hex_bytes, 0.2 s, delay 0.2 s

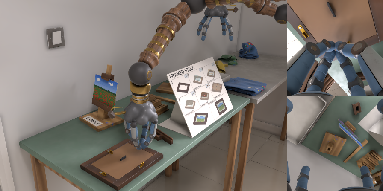R 413 301 1715, 0 100 0, -71 0 -70, 195, tips 0 -110 179, 109 0 179, 0 109 179, -109 0 179. L -12 587 974, 0 100 0, -92 0 40, 4, tips 0 12 180, 12 0 181, -1 -12 181, -14 0 180. Base. Camera 1433, 0 37 93, 100 0 0

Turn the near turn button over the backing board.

80080080080080080000080080080080080080080080080080080080088176C7BD8057FFB47FFF8007DE7E27DA7FA7E480C8267E180B7FF7EC800800800
